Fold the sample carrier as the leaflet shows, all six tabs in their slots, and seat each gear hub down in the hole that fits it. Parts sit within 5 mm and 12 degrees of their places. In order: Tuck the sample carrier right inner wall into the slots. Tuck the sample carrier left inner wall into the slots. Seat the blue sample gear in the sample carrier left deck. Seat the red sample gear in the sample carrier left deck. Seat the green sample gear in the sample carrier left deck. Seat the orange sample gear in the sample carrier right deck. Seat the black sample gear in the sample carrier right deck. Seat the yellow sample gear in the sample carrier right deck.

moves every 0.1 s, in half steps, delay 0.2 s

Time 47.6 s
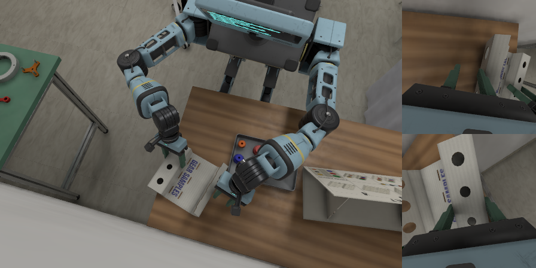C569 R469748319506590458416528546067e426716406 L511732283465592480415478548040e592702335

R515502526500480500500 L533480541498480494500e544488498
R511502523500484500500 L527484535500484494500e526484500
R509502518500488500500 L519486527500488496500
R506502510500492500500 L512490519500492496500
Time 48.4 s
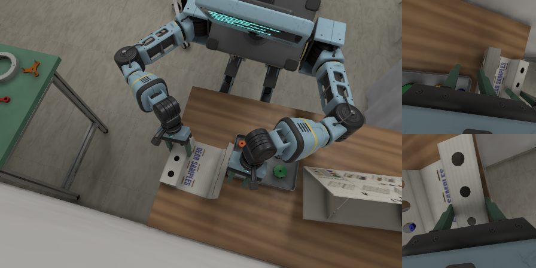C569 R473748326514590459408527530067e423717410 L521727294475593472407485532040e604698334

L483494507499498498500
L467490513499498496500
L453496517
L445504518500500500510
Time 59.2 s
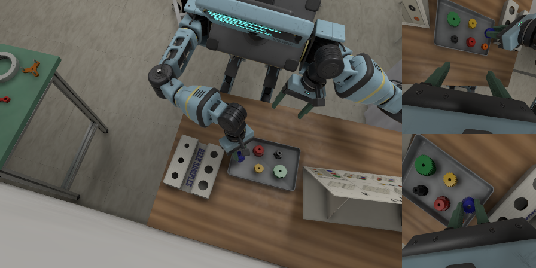C569 R528738320523594473414506449026e458708382 L564706347464591481409470529085e650694346

R492474507515522473500 L481480462517494532500
R491474506514522475500 L479480463516494530500
R493474503514522475500 L477480464516492530500
R494472502513522473500 L473482465516494530495
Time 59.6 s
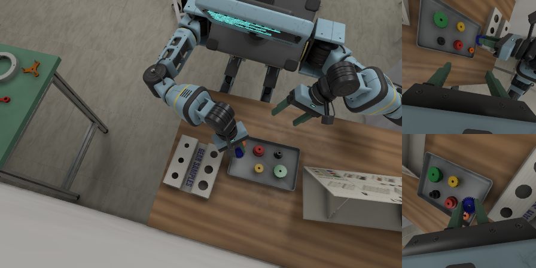C569 R526732322538590478411529466026e453711384 L559701339444582491418446519080e653700347

R494472502513520473500 L473484464516494530500
R494472500513520473500 L471484464516494530500
R493472498515522473500 L469486465516494530500
R496470500515522473500 L467486466517494532495e499522496
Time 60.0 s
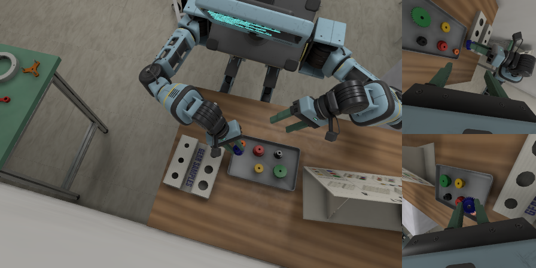C569 R525726322552583479415549484026e449713386 L553697331427568498432427506075e654705346

R496470500513522473500e480504510 L466488468519492531500e499520496
R495470498513522473500 L466490468518492529500
R497470497513520473500 L464490469516494530500
R497470497514520475500 L462490470516494530495
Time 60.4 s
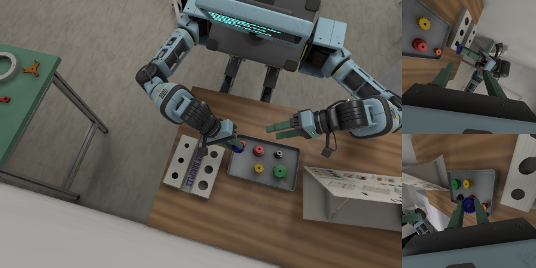C569 R524719322565573478426567504026e445715388 L545694324413550502450414491070e653710345

R497470497514522475500 L462492470516494530500
R495468498513522473500 L464492469516494530500
R494470496513522473500 L464490469516494530500
R495470493513522473500 L469490471516494528500
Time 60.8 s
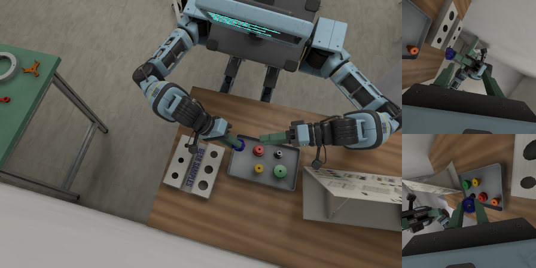C569 R523712321575560472446580525026e442717391 L536691316403526504474406476065e649717342

R495468493513522473500 L480496482509496518500
R496468495513520473500 L493500494503498507497
R494468496513520473500 L500498500501500502497
R493470494513522473500
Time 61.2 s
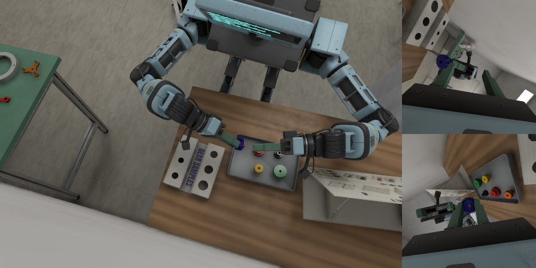C569 R522705320580548465465585539026e439719393 L531690312401512502488406468064e646721341

R493470494513522473500
R493468494513522473500
R493468494514522475500
R493470494514522475500
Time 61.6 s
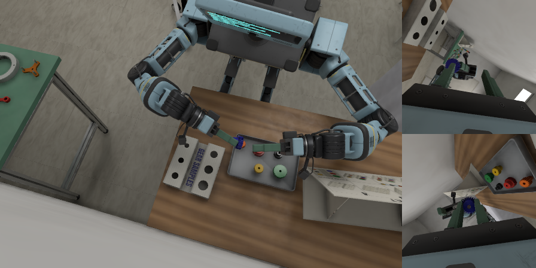C569 R520699319583535456491585552026e436721396 L531690312401512503488406468062e646721341

R491470493513522473500
R491472495512520476500
R495482498507512484500
hold
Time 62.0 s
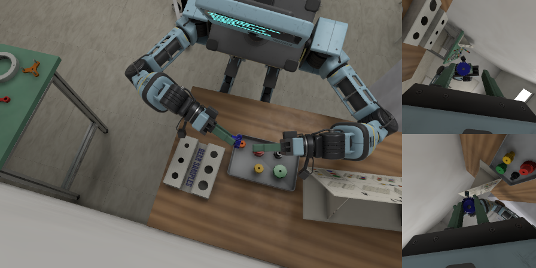C569 R518692318580524445517579560026e433720398 L531690312401512503488406468062e646721341

hold
hold
L467496513
L435494526
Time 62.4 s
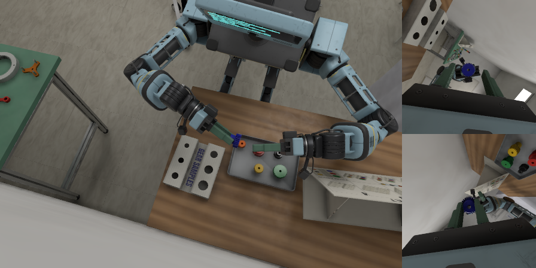C569 R518690318579521443522577560026e433720398 L531690312401512503488406468062e646721341

L439496524
L463500515
L485500506
hold
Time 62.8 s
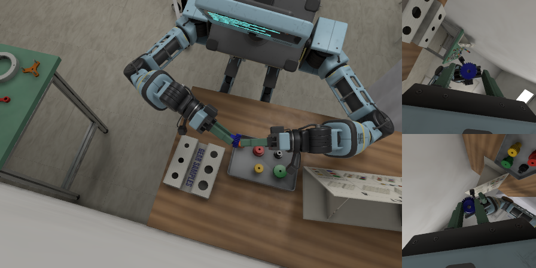C569 R518690318579522443522577560026e433720398 L520689317401512503488406468062e639719338

hold
L500500500500500500460
L500500500500500500460
L500500500500500500460
L500500500500500500460
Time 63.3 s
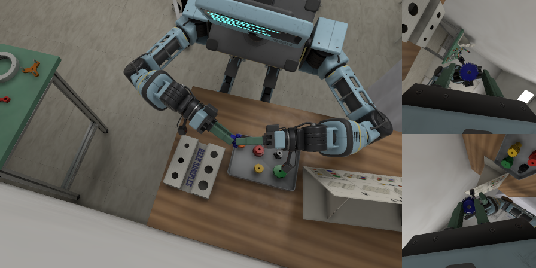C569 R518690318579522443522577560026e433720398 L519689317401512503488406468053e639718338

L500500500500500500490
L500500500500500500490
R500500500500500500517 L500500500500500500490
hold
hold
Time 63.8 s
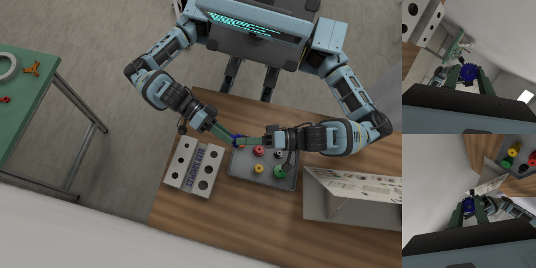C569 R518690318579522443522577560026e433720398 L519689317401512503488406468040e639718338

hold
R496500501 L503500501
R473500508 L514500497
R451502517501500502500 L523502493499500498500
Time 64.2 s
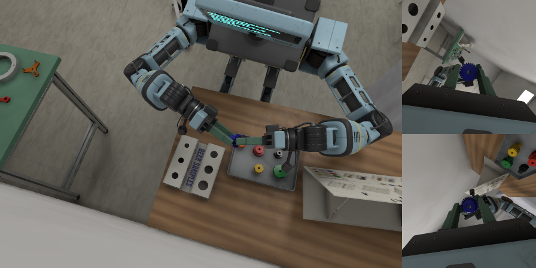C569 R518690318579522443522577560043e433721399 L519689317401512503488406468040e639719338

R450506515500494515500 L513516499491504488500
R461512511498488529500 L495532509482510477500
R468516506498486533500 L485538512479512474500
R468518506499486535500 L485538512479512474500
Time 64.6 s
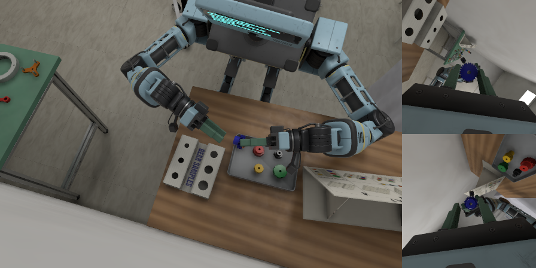C569 R509691321579528445514578560043e429719402 L522691317402518504482406473040e639718338

R466516507499486535500 L487538511478512472500
R466516507499486535500 L489538511478512472500
R466516507499488535500 L487538511479512474500
R465516505497488536500 L487536511479512474500
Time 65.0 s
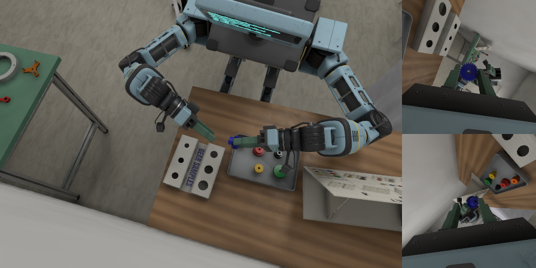C569 R501695322575548453487579560043e429713402 L519700320408539508461408492040e634714336

R464516506497486536500 L490536513478512472500
R464516506499486535500 L489536511478510472500
R465514505499488535500 L489538511479510474500
R465514505498488533500 L489536511479512474500e475472497
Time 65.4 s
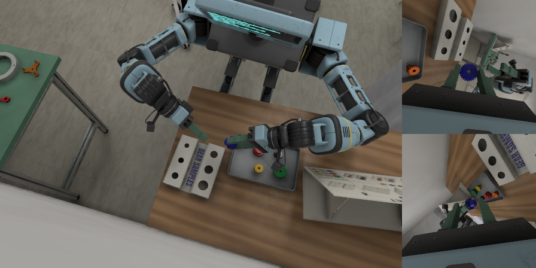C569 R494699324564566460460573556043e430707401 L517709322419558508443419511040e628709335

R464516506499486535500 L491534510478512472500
R462514507499486535500 L490534508478512472500
R464512506499488535500 L488536509479512474500
R463514504497488536500 L489534511479512474500
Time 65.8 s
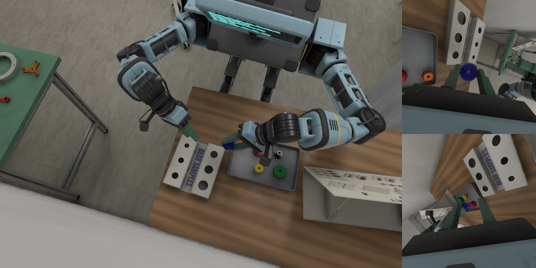C569 R486702325548580465437559550043e431701401 L514717325433574503430435530040e621704334

R461512505496486534500 L491534510478512472500
R461512505498486533500 L490532508478512472500
R461512505499488535500 L488532509479510474500
R463512504499488535500 L487530510479510474500
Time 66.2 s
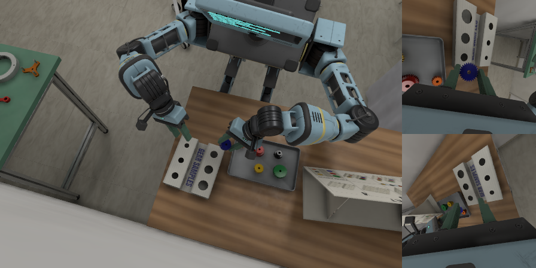C569 R477705326529590467419541541043e432697402 L512725327449586495422457546040e613699334

R461510505499488535500 L487526511479512474500
R461510505497486536500 L488520509479512474500
R461510505497486536500 L491514506476512473500
R465510503497488531500 L495508504479510474500
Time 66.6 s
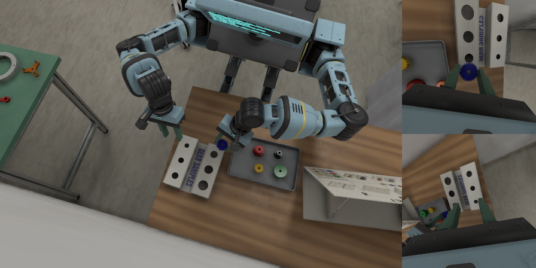C569 R467708327504595468406514531043e432694403 L509732329468593482421485560040e602695335

R479506502499494520500 L499504503488506485500
R494502500500498506500
hold
hold
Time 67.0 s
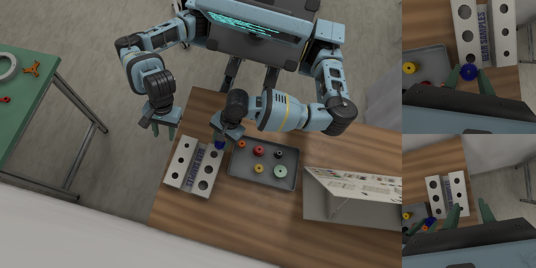C569 R462709328491594467403500525043e431693404 L508733330478594473424500564040e597691337

L479512480
L462524463
L469526471
L487518488
